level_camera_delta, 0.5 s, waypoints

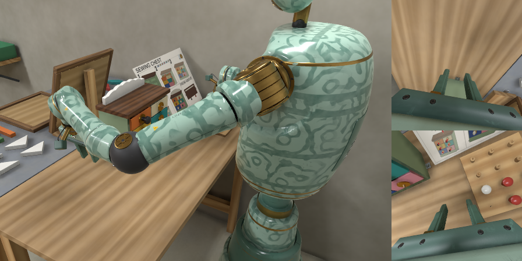R 76 599 1199, -37 91 21, 58 5 81, 45. L -303 572 822, 12 97 23, -90 0 45, 35. Base. Camera 716, 2 49 87, 100 -5 0

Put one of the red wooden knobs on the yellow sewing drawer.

R614552626466509448500 L500500500 B500500500
